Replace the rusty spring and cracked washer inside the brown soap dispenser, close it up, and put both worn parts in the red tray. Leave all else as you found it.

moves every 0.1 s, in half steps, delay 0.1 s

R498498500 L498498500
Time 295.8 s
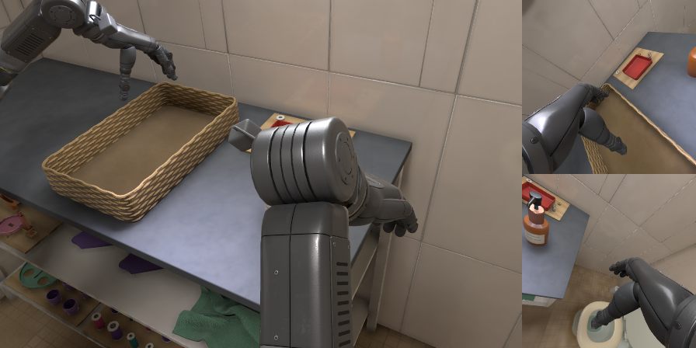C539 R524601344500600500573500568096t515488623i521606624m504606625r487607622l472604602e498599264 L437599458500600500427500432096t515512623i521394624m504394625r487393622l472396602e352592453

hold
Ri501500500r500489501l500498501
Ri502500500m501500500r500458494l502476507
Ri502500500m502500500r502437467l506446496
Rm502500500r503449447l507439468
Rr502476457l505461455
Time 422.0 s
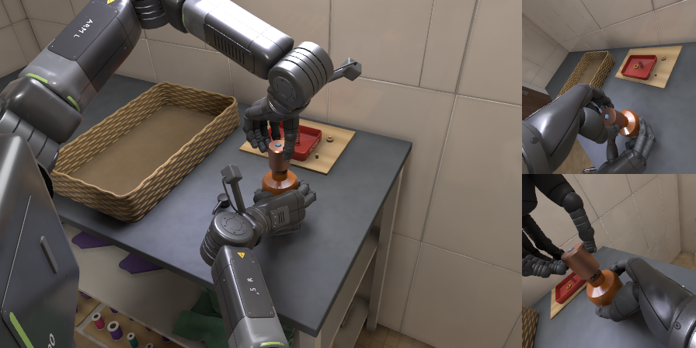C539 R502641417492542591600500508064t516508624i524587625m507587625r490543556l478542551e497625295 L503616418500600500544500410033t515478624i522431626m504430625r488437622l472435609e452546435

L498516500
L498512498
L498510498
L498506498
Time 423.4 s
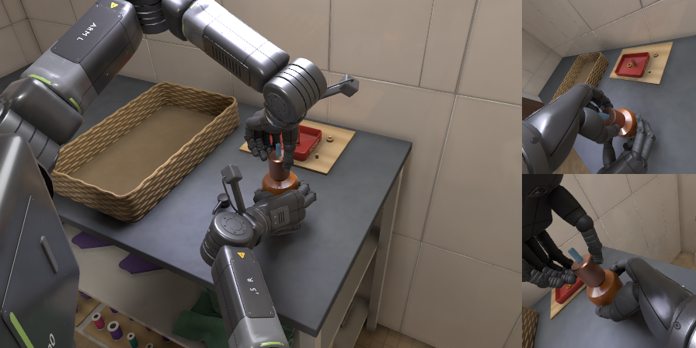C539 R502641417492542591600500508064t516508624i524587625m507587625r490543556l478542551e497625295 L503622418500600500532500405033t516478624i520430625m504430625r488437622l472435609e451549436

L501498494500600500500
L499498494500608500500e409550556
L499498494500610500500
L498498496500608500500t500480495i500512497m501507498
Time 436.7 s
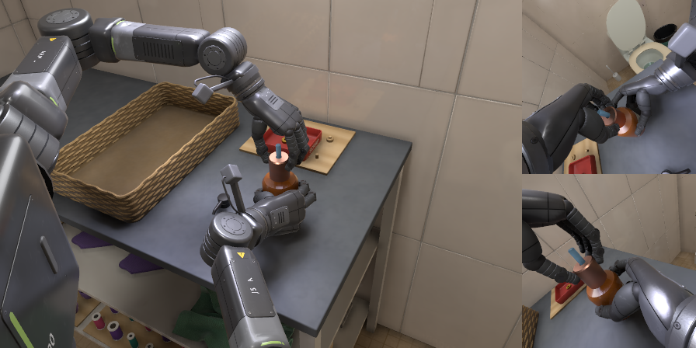C539 R502641417493542591600500508064t516508624i524587625m506587625r490543556l478542551e497625295 L502622417499600500415499553032t516477624i521429625m504429625r488435622l473433609e407571452

L498498498500600500500
L498498498500610500500
L500496498500608500500
L500496498498588500500
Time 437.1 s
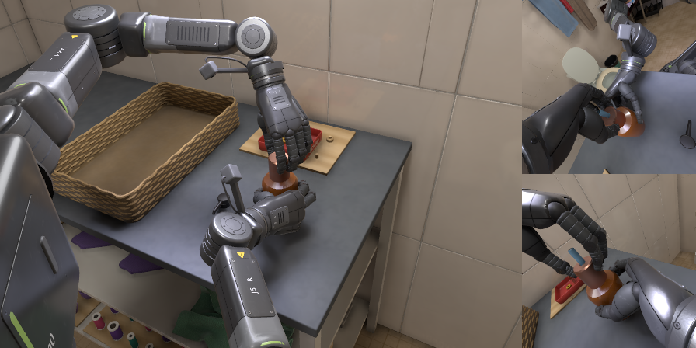C539 R502641417492542591600500508064t516508624i524587625m506587625r490543556l478542551e497625295 L501622418500600501471499596032t516477624i521429625m504429625r488435622l473433609e420570452

L498496496498558500500
L498496496500528500500
hold
hold
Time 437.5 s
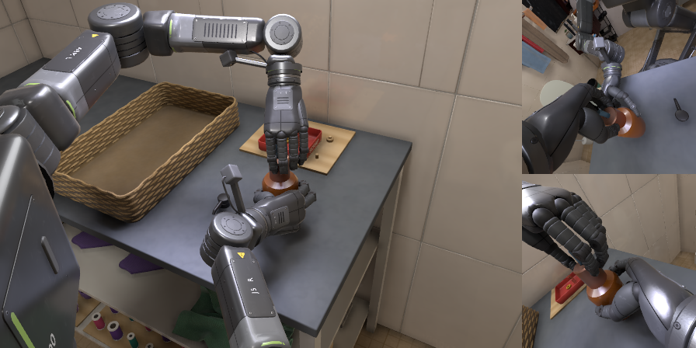C539 R502641417492542591600500508064t516508624i524587625m506587625r490543556l478542551e497625295 L502622418500600499506501600032t516477624i521429625m504430625r488435622l473433609e431570450

L496496498502494500500t500483496i500510498m500505498
L496496498502484500500t500493499i500504500m500502500
L496496496502458498500t500501500i500499500m500499500
L496496496500434498500t501501500m500499500r500498500l500498500
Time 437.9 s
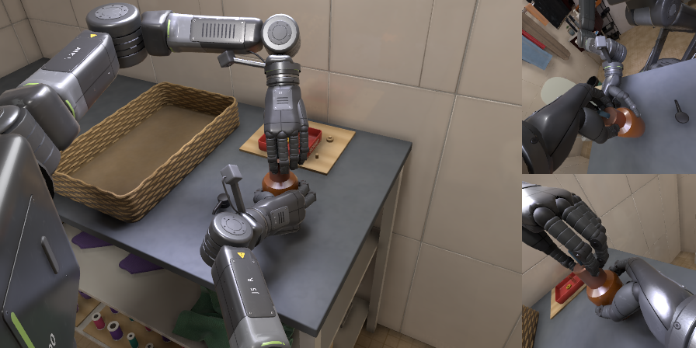C539 R502641417492542591600500508064t516508624i524587625m506587625r490543556l478542551e497625295 L501622418500600500493500600034t515478624i521429626m503429626r488435622l473433609e428570450

L496498496500412500500t501501500i500498500m500498500r500497500l500497500e421506513
Re496504502 L498498496500398500500t501501500i500497500m500498500r500497500l500496500
L500496496500398498500t501504500i500495500m500494500r500494500l500494500
L500498496500404498500t500504500r500489500l500491500
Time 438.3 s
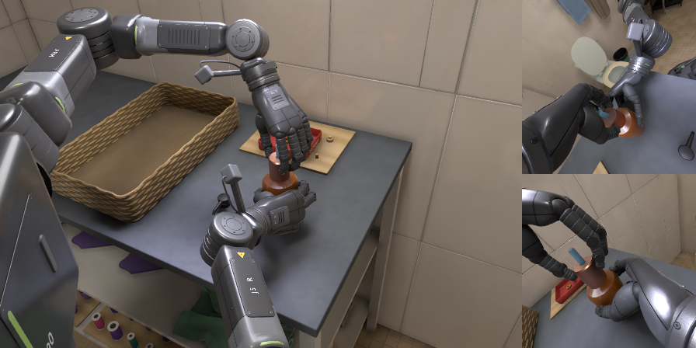C539 R502641417492542591600500508064t516508624i525587625m507588625r490543556l478542551e497625295 L501623417500600500433499574040t516481624i521425626m503426626r487431622l473428609e412572452

L502496496500408500500m500497500r500491500
L502498496500410500500t499501500
L502498496500412500500
L502496496500412500500l500499500e506492501
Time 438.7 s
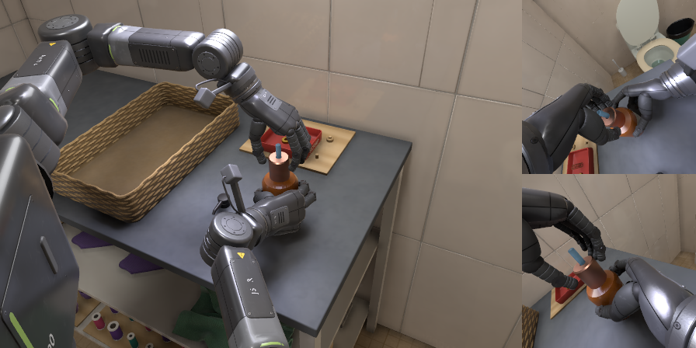C539 R502641417492542591600500508064t516508624i524587625m506587625r490543556l478542551e497625295 L501622417500600501404500527046t516484624i521423625m503422626r487422622l473421609e407574452

L504498498500410500500
Re498498502 L504498498500408498500e546476498
L504500498500400500500
L504496500500396500500
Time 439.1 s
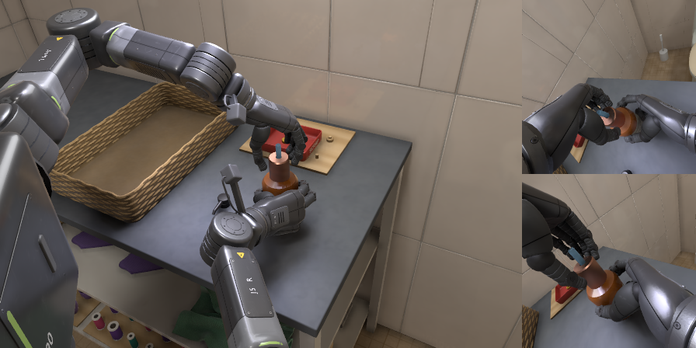C539 R502641417492542591600500508064t516508624i524587625m506588625r490543556l478542551e497624295 L502622417500600500407500464046t515484624i521423625m503423626r487422622l473420609e411571452

L504498500500392500500e606460479
L502498502502388500500
L502496502502388502500
L500498500500388502500e600466457
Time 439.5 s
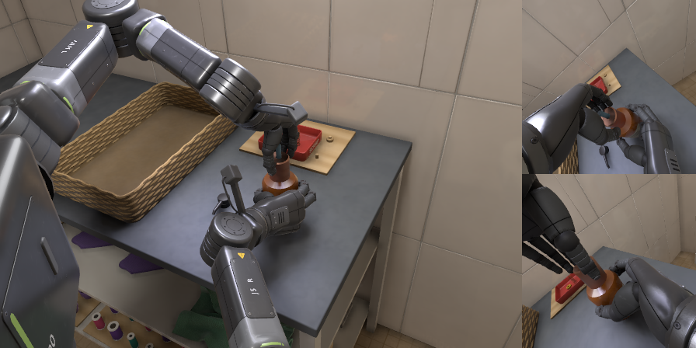C539 R502641417492542591600500508064t516508624i524587625m507587625r490543556l478542551e497625295 L503622417501600500457500409046t515484624i521423625m503423626r487422622l473420609e432564449

L500498500500390502500e587452451
L498496500502400502500e569448452
L498496500500418502500e548462462
L498496500500446500500
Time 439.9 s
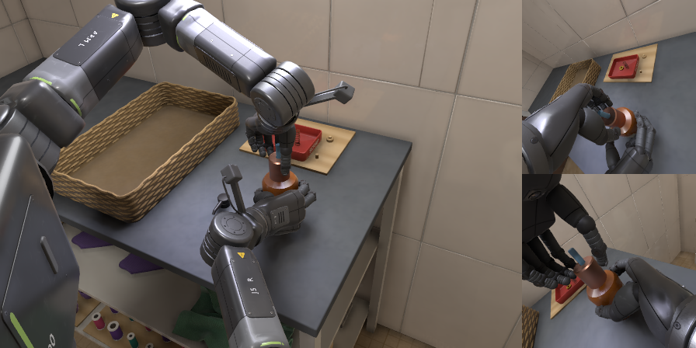C539 R502641417492541591600500508064t516508624i524587625m507587625r490543556l478542551e497625295 L503622418500600500535500406046t515484624i521423625m503423626r487422622l473420609e452554438

L498496500500476500500
hold
hold
L500498498500500500500
Lt500497500i500503500m501504499r500503500l500503500
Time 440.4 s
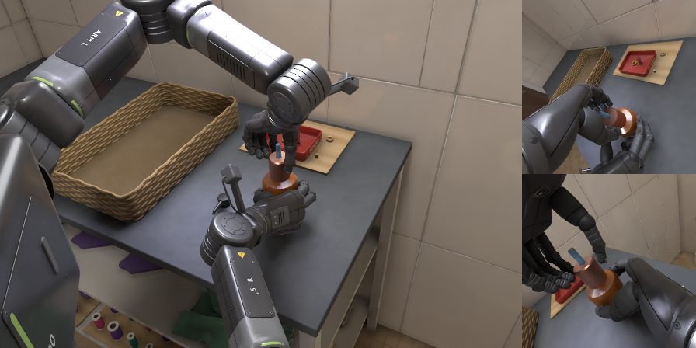C539 R502641417492542591600500508064t516508624i524587625m507588625r490543556l478542551e497625295 L502622418500600500545500410046t515484624i521423625m503423626r487422622l473420609e453554437

L498498498500504500500t500495500i500505500m501506499r500505500l500505500
L498496498500510500500i500505500r500506500l500505500
L498496498500512500500t500496500i500505500m500505500r500506500l500505500
L498498498500510500500t500496500i500505500m500504500r500506500l500505500
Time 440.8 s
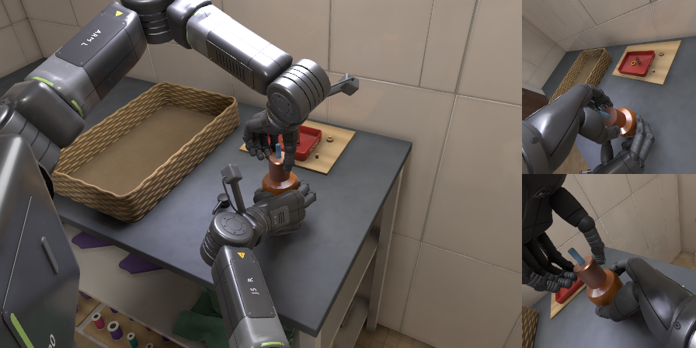C539 R502641417492542591600500508064t516508624i524587625m507587625r490543556l478542551e497625295 L502622418500600500542500409037t515480624i521427625m504427625r487427622l473425609e452554438

L500498498500514500500t500501500i500503500m500499500r500506500l500505500
L500498496500522500500t501484496i500509498m500503499r500503500l500504500
L500498496500542500500t502466489i499517495m500508497
L498498496500562500500t503461484i499521493m500512496
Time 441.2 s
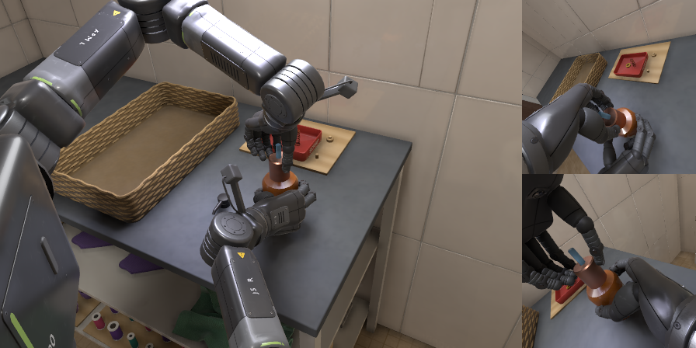C539 R502641417492542591600500508064t516508624i524587625m507587625r490543556l478542551e497625295 L503622418500600500532500405035t516478624i521429626m504428625r487434622l472431609e451554438

L498498496500586498500t502470490i499518495m500510497e439506533
L496498496500604498500t502467488i500521494m501512497r500502500l500502500
L496498496500616500500t503463485i500524492m501514496e396524545
L496498496500614500500t503459482i499526491m501515495
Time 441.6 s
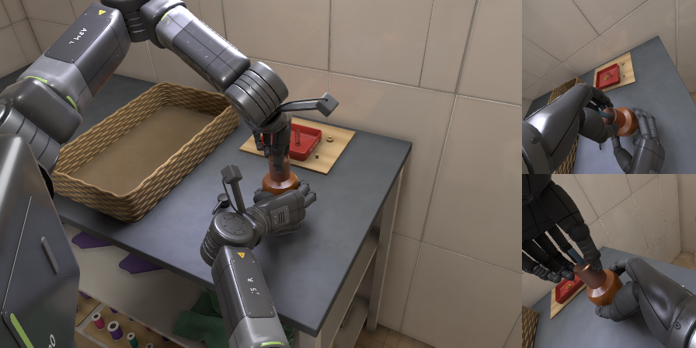C539 R502641417492542591600500508064t516508624i524587625m506588625r490543556l478542551e497625295 L503622417500600500475500403032t516476624i521429626m503428625r487434622l472432609e440555444

L498498496500592500500t504457480i498527491
L498498498500566498500
L498498498500552500500i500527490
L498498498500550500500
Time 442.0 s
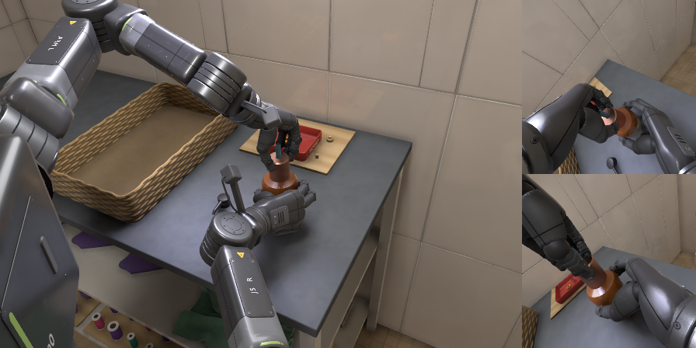C539 R502641417492542591600500508064t516508624i524587625m506588625r490543556l478542551e497625295 L502622417500600500421500438031t516475624i520429626m503428625r488436622l472433609e421562450

L500498498500548500500t503461483i500526491
L500498498500548500500t502468488i498521494m501513496
L500498498500548500500t501470489i498520494m501512496
L500498498498548500500
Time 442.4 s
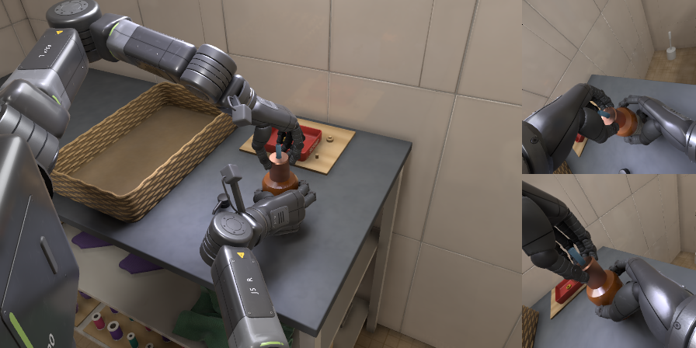C539 R502641417492542591600500508064t516508624i524587625m506588625r490543556l478542551e497625295 L502622417500600501405500469031t516475624i522430626m504429625r488436622l472433609e412568452

L498498498498548500500
L498498498500550500500
L498498498500550500500t502467488i499521494m501513496
L500498498500548500500t502463485i499524492m501514495
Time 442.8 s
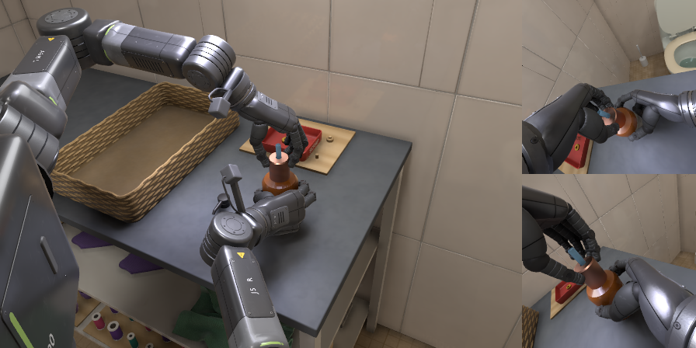C539 R502641417493542591600500508064t516508624i524587625m506588625r490543556l478542551e497625295 L502622417500600500400500503031t516475624i521429626m504429625r488436622l472433609e407571452

L500498498500536500500t501460482i499526491m501515495
L500498496500526500500t500458480i499527490
R500498498500500500500 L500498498500500500500
Lm502515494
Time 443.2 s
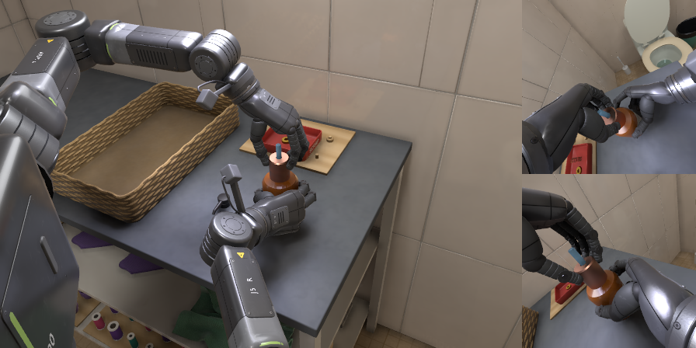C539 R502641417493542591600500508064t516508624i524587625m506587625r490543556l478542551e497625295 L502622417500600500404500529030t519474624i521430626m503429625r488436622l472433609e406572452

hold
hold
hold
L500498498502508500500t499459481
L500498498502516500500
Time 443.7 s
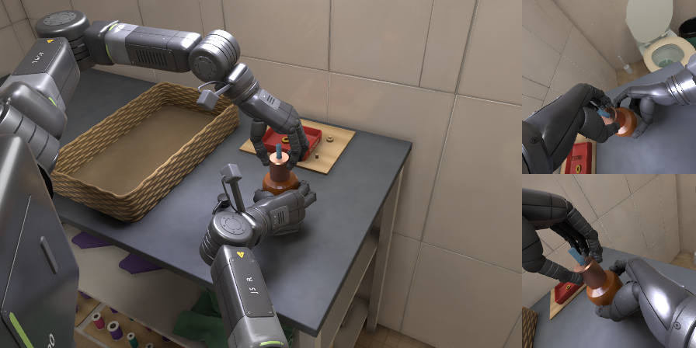C539 R502641417493542591600500508064t516508624i524587625m506587625r490543556l478542551e497625295 L502622417500600499403500525030t518474624i521430625m504429625r488436622l472433609e406572452

L500498498500520500500
L500498498500520500500
L500498496500518500500
L500498496500516500500
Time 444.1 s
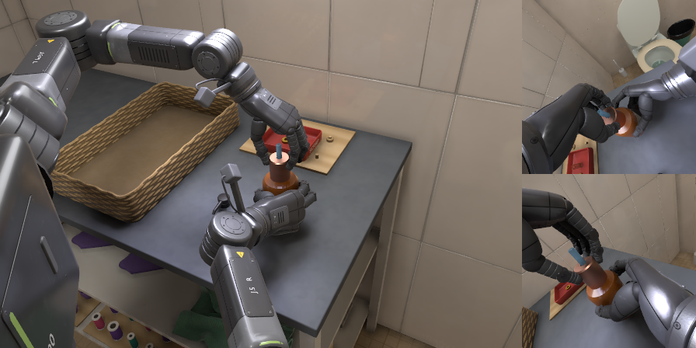C539 R502641417493542591600500507064t516508624i524587625m506587625r490543556l478542551e497625295 L502622417500600500407500537030t518474624i521430625m504429625r488436622l472433609e407572452

L500498498500512500500t497459481
L498498498500510500500
L498498498500508500500
L500498498500506500500
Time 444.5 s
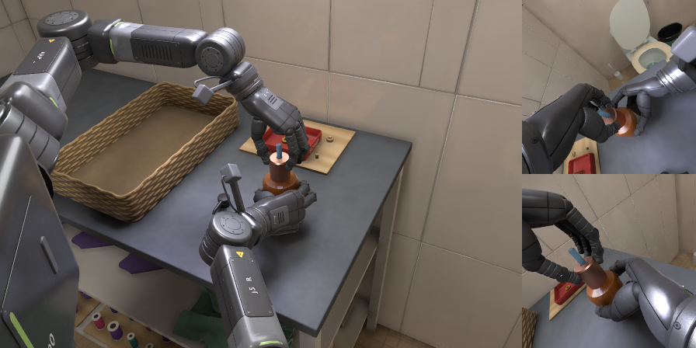C539 R502641417494542591600500507064t516508624i524587625m506587625r490543556l478542551e497625295 L501622417500600500410500544030t518474624i521430625m504429625r488436622l472433609e407572452

L500498498500506500500
L500498498500506500500
L500498498500508500500t496459481
hold
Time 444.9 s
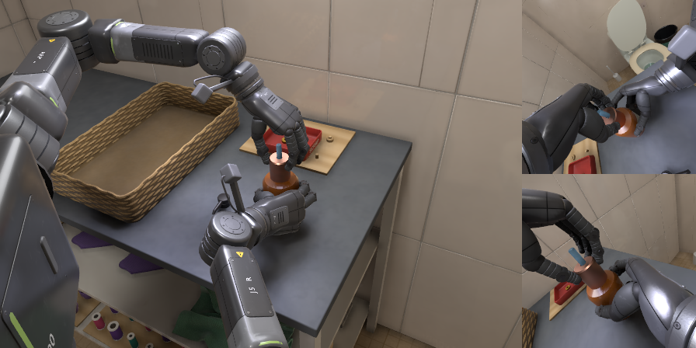C539 R502641417494542591600500507064t516508624i524587625m506587625r490543556l478542551e497625295 L502622417500600500411500546030t518474624i521430625m504429625r488436622l472433609e407572452

L500498496502506500500
L498498496502506500500
L500498498500508500500t495459481m502516494
L500498498500508500500
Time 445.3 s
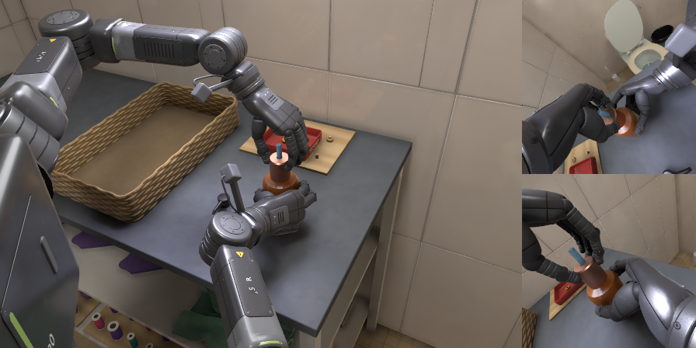C539 R502641417494542591600500507064t516508624i524587625m506587625r490543556l478542551e497625295 L501622417500600501413500549030t518474624i521430625m504429625r488436622l472433609e407572452

L500498498500508500500
L498498498500506500500
L498498498500508500500
L500498498500508500500
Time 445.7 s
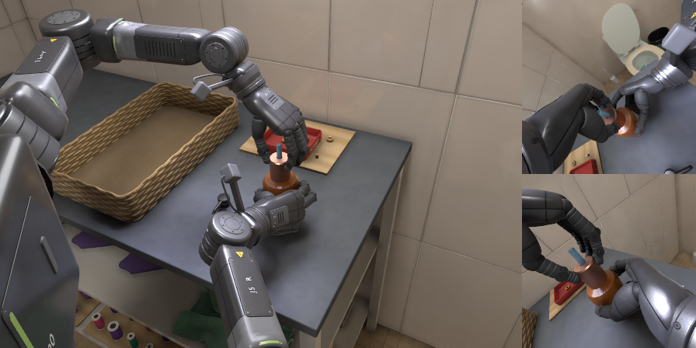C539 R502641417494542591600500507064t516508624i524587625m506587625r490543556l478542551e497625295 L501622417500600500415500552030t518474624i521430625m504429625r488436622l472433609e408572452

R500498498500500500500t500549486 L500498498500500500500t493459481
hold
hold
hold
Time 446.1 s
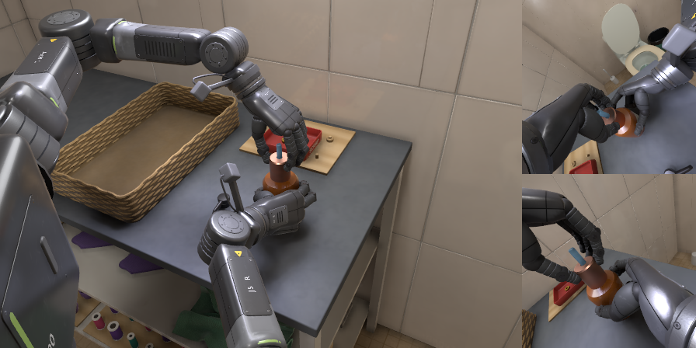C539 R502641417495542591600500506064t516508624i524587625m506587625r490543556l478542551e496625296 L501622417500600500414500552030t517474624i521430625m504428625r488436622l472433609e408572452

hold
L500498498500498500500t495465485i500523492m501515495
L500498498500492500500t496485496i500510498m501506499
Lt500501500i499500500m500499500
Lt500501500i499498500r500499500l500499500
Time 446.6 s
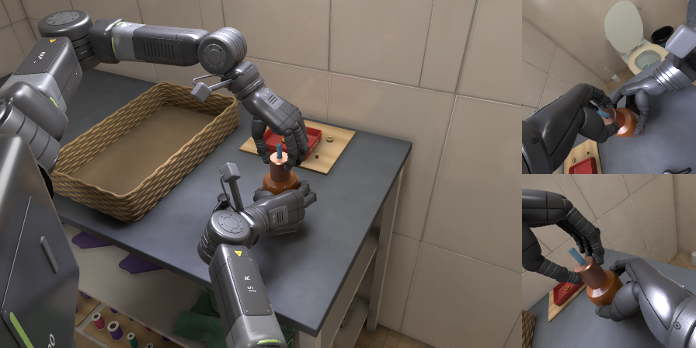C539 R502641417495542591600500506064t516508624i524587625m506587625r490543556l478542551e496625296 L502622417501600500412501548032t517476624i522429626m504428626r488436622l472433609e407572452

Lt500501500i499498500m500498500r500497500l500497500
Lt499501500i500498500m500498500r500496500l500496500
Lt499504500i500496500m500496500r500494500l500494500
L498494498t498510500i500492500m500493500r500489500l500489500
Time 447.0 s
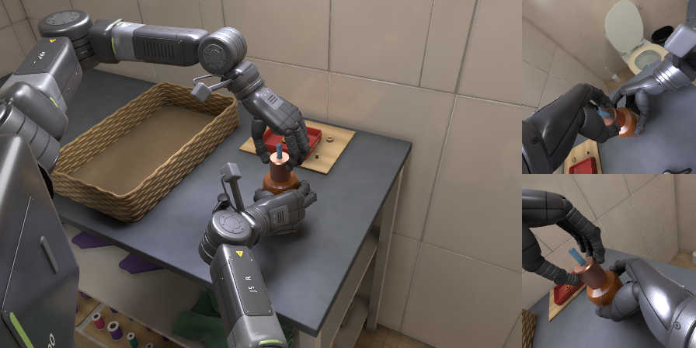C539 R502641417494542591600500506064t515508624i524587625m506588625r490543556l478542551e497625295 L502622417501600500413500549037t518478624i521426626m504425626r487432622l472430609e407572452

L500480498t498508500i500494500m500495500
L500462498t498504500i500499500m500499500
L502444498t499499500i500502500m500503500
L502432498
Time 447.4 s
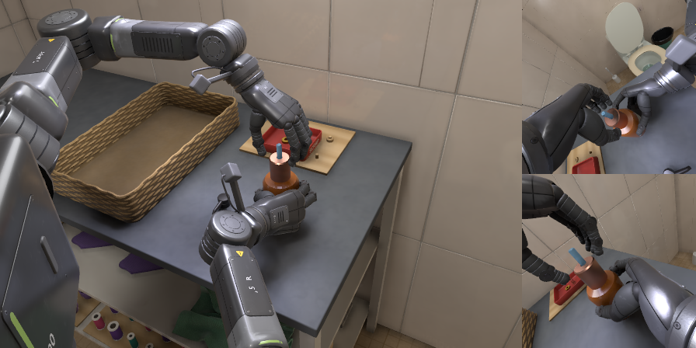C539 R502641417494542591600500507064t515508624i524587625m506588625r490543556l478542551e497625295 L502617417501600500413501549050t515485624i521421626m504420626r487422622l472420609e407571452

L496436502
L484452505500498500500
L463478511500494500500
L440500519500490500500
